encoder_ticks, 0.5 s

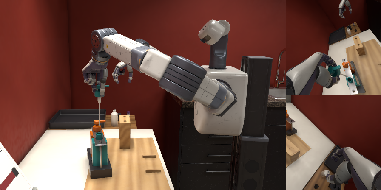R joints 101 66 -72 111 -91 81 -154, 518 -265 1089, 0 0 -100, 93 37 0, 52, tips 15 13 125, 24 80 126, 7 80 125, -10 40 66, -22 39 59. L joints 130 61 -106 100 122 -69 -15, 511 239 1122, 0 -1 -100, -59 81 -1, 28, tips 15 -24 125, 24 -67 126, 6 -67 125, -10 -43 56, -22 -42 51. Torso joints 610. Base. Camera 233 1191 1317, 12 -97 -20, -99 -12 2
3202,2794,1226,3312,1012,2966,296,52,15,13,125,24,80,126,7,80,125,-10,40,66,-22,39,59,3526,2740,841,3184,3433,1258,1879,28,15,-24,125,24,-67,126,6,-67,125,-10,-43,56,-22,-42,51,610,0,0,2048

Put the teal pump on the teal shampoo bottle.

3201,2794,1226,3312,1011,2966,296,52,15,14,125,24,80,126,6,80,125,-10,40,66,-21,39,59,3510,2763,833,3201,3410,1272,1877,13,16,-38,121,22,-58,123,6,-60,123,-10,-44,56,-21,-41,51,611,0,0,2048
